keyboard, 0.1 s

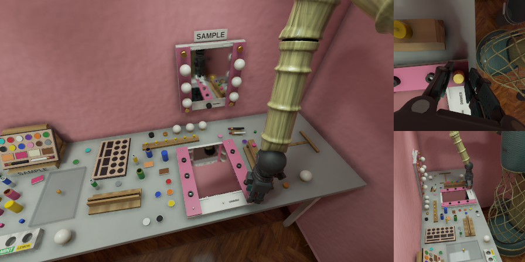R 222 687 320, 0 100 -1, -18 -1 -98, 36. Camera 1541, 0 72 70, 100 0 0

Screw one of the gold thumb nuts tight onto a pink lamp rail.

-
